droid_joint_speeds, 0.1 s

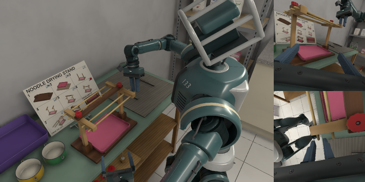R joints 68 63 -65 121 101 -89 -6, 357 -205 251, -13 30 -94, 86 -43 -26, 21. L joints 61 55 -124 93 49 61 3, 388 146 123, 38 -92 12, -92 -39 -3, 110. Torso joints 454. Base. Camera 194 700 932, 13 -79 -60, -99 -16 -1

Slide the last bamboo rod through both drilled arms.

[0.24, 0.35, 0.23, 0.00, 0.40, -0.46, -0.19, 0.47, 0.00, 0.00, 0.00, -0.01, 0.00, 0.01, 0.01, 0.00, 0.000, 0.000, 0.000, 0.00]
